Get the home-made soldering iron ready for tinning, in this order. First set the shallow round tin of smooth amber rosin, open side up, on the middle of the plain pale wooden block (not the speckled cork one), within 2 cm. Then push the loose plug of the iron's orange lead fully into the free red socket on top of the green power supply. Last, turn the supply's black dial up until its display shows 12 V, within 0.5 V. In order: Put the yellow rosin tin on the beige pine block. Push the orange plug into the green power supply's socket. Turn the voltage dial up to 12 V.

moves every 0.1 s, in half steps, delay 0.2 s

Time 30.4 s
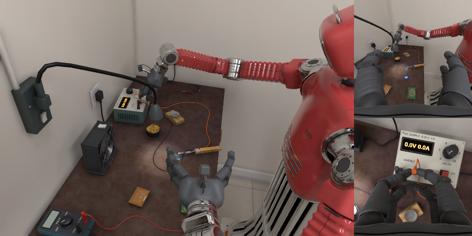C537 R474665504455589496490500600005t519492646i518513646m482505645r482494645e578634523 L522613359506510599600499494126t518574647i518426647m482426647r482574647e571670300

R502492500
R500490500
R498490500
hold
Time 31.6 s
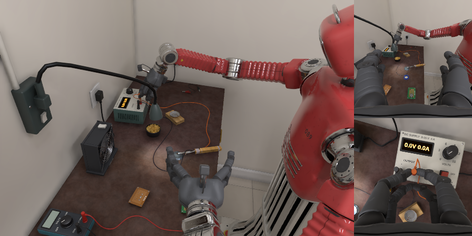C537 R474665504456590496490500600005t519492646i518513646m482505645r482494645e577633523 L522613359506510599600499494126t518574647i518426647m482426647r482574647e571670300

R500500500
hold
hold
R502504498t500521488i501468482m500472482r500528482
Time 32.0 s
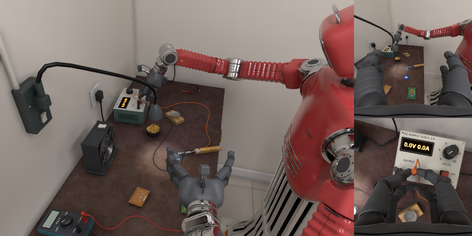C537 R474665504455589496490500600005t519492646i518513646m482505645r482494645e577633523 L522613359506510599600499494126t518574647i518426647m482426647r482574647e571670300

R502508498t500531478i501455467m500459466r500541467
R502510500t500535474i501451460m500455459r500545460
R502514500i501450459m500455458r500545459
R502516500
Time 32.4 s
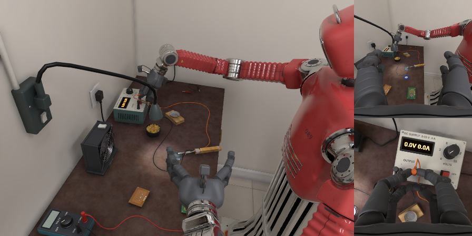C537 R474666504455589496490500600003t519493645i518513646m482504645r482495645e578634523 L522613359506510599600499494126t518574647i518426647m482426647r482574647e571670300

R502516500
R502520500i501450461
R502522500
R502522500
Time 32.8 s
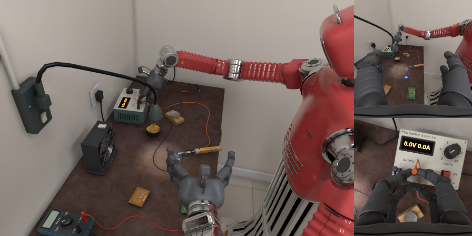C537 R474667504454589496490500600003t519494645i518513646m482504645r482495645e578635523 L522613359506510599600499494126t518574647i518426647m482426647r482574647e571670300

R502520500
R502512500
R502506500
R502504500i501450460
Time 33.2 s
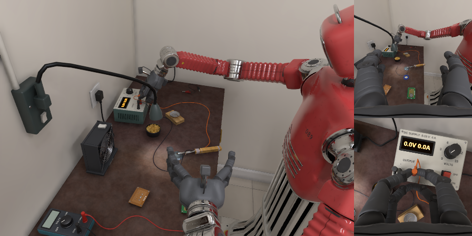C537 R474667504454589496490500600003t519494645i518513646m482504645r482495645e578635523 L522613359506510599600499494126t518574647i518426647m482426647r482574647e571670300

hold
hold
R502510498
R502514498
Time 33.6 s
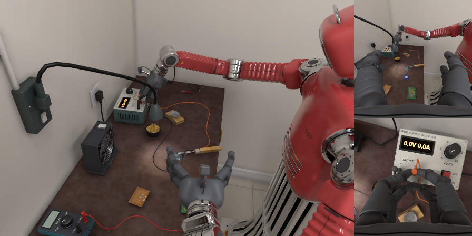C537 R474667504455589496490500600003t519494645i518513646m482504645r482495645e578634523 L522613359506510599600499494126t518574647i518426647m482426647r482574647e571670300

R504518499
R504522501
R502528500
R502532500
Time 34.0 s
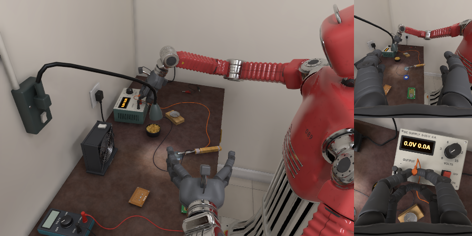C537 R474667504454589496490500600003t519494645i518513646m482504645r482495645e579635523 L522613358506510599600499494126t518574647i518426647m482426647r482574647e571670300

R502534498499500494500
R502530500
R502530500
R502528500
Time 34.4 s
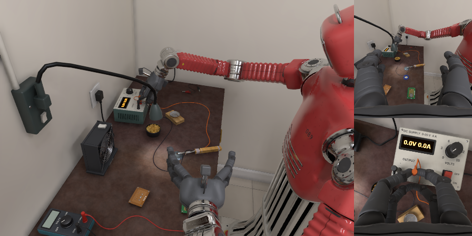C537 R474669504453588496490500600003t519494645i518513646m482504645r482495645e579636523 L523613358506510599600499494126t518574647i518426647m482426647r482574647e571670300

R502520500e494510491
R502508500
R502502500
R502496500
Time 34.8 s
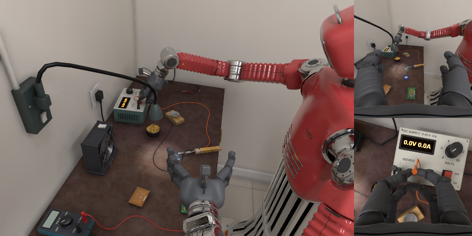C537 R474668504454589496490500600003t519494645i518513646m482504645r482495645e579636523 L522613359506510599600499494126t518574647i518426647m482426647r482574647e571670300

hold
hold
hold
Rt500519489i500470484m500473483r500527483
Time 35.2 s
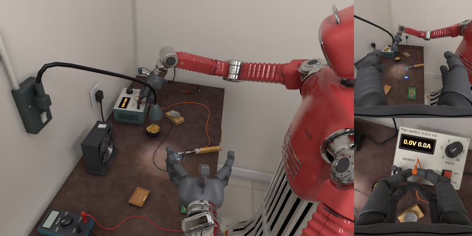C537 R474668504456589496490500600003t519494645i518513646m482504645r482495645e578635523 L522613359506510599600499494126t518574647i518426647m482426647r482574647e571670300

Rt500501500i500499500m500499500r500501500
R502498500t500499500i500500501m500501500r500500501
Ri500501500r500500499
Rt500500499r500500499
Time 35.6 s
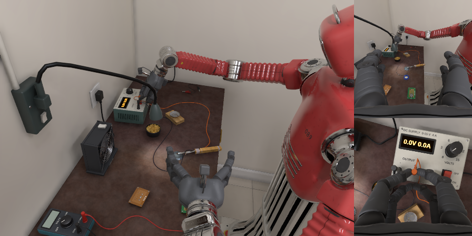C537 R474668504456590496490500600007t519492646i518515647m482506646r482493646e578635523 L522613359506510599600499494126t518574647i518426647m482426647r482574647e571670300

Rt500500499i500500499m500500499r500500499
Rt500496500i500504500m500504500r500496500
Rt500491500i500507499m500510500r500491500
Rt500491501i500507500m500510501r500491501
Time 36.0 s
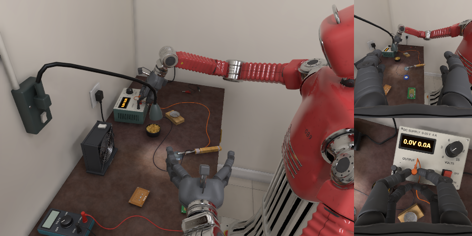C537 R474668504456590496490500600010t519490645i518516646m482508646r482492645e578635523 L522613359506510599600499494126t518574647i518426647m482426647r482574647e571670300

Rt500495501i500503500m500508501r500493501
Ri500499501r500496501
hold
R500490502i500497500
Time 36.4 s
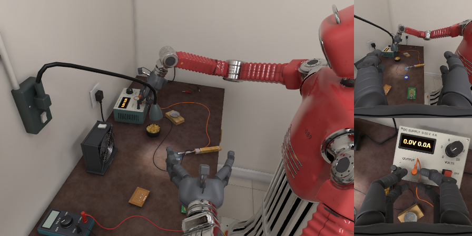C537 R474668504456590496490500600024t519482646i518522646m482517646r482483646e578635522 L522613359506510599600499494126t518574647i518426647m482426647r482574647e571670300

R499476504
R494460509500498502500
R486448519499496504500
R469450539497492505500
